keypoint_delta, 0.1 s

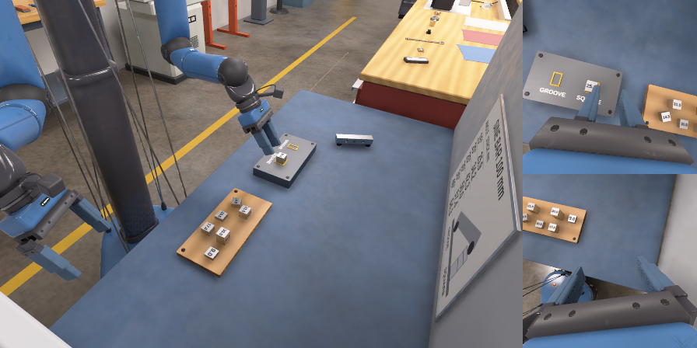R -289 464 329, 50 86 -9, -8 -5 -100, 94. L 49 507 714, 49 84 -23, -42 0 -91, 36. Base. Camera 614, 3 65 76, 100 -4 0

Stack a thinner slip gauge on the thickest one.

R500500499 L466497454507501511497501515 B500500500
